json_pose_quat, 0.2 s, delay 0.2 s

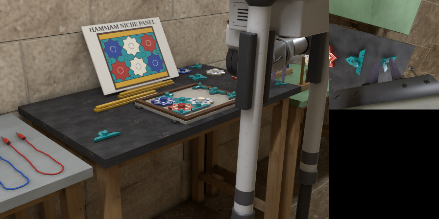R 531 -601 33, 0 0 -100, -89 -46 0, 28. Base. Camera -408 869 504, 71 -61 -34, -66 -75 -2
{"arm": {"position": [0.531, -0.601, 0.033], "rotation": [0.002, -0.854, 0.520, -0.001], "gripper": 0.028}, "base": [0.000, 0.000, 0.000]}

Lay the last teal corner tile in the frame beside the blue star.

{"arm": {"position": [0.531, -0.601, 0.025], "rotation": [0.001, -0.854, 0.520, -0.002], "gripper": 0.009}}
